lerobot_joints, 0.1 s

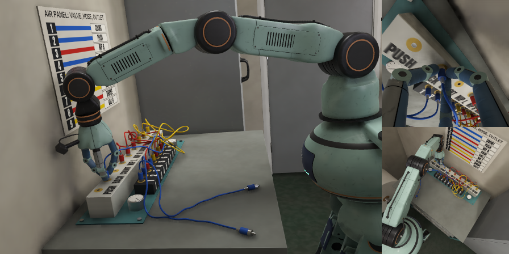R joints -19 66 41 -10 73 91, 656 189 934, -1 -16 -99, 37 -92 15, 12, tips 0 -20 145, 7 6 145, -10 8 146. Torso joints 322. Base. Camera 253 1001 1271, 18 -95 -26, -98 -16 -11
{"j1.pos": -19.1, "j2.pos": 65.8, "j3.pos": 40.7, "j4.pos": -10.3, "j5.pos": 73.5, "j6.pos": 90.9, "grip.pos": 9, "thumb_x.pos": 0.0, "thumb_y.pos": -20.3, "thumb_z.pos": 145.1, "index_x.pos": 7.1, "index_y.pos": 5.8, "index_z.pos": 144.7, "middle_x.pos": -10.3, "middle_y.pos": 7.9, "middle_z.pos": 145.6, "t1.pos": 321.7, "forward.pos": 0.0, "left.pos": 0.0, "turn_left.pos": 0.0}

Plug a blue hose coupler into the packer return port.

{"j1.pos": -19.2, "j2.pos": 65.4, "j3.pos": 40.4, "j4.pos": -10.3, "j5.pos": 74.3, "j6.pos": 90.8, "grip.pos": 9, "thumb_x.pos": 0.0, "thumb_y.pos": -18.3, "thumb_z.pos": 145.1, "index_x.pos": 7.7, "index_y.pos": 6.4, "index_z.pos": 144.9, "middle_x.pos": -11.0, "middle_y.pos": 7.6, "middle_z.pos": 145.5, "t1.pos": 322.0, "forward.pos": 0.0, "left.pos": 0.1, "turn_left.pos": 0.0}
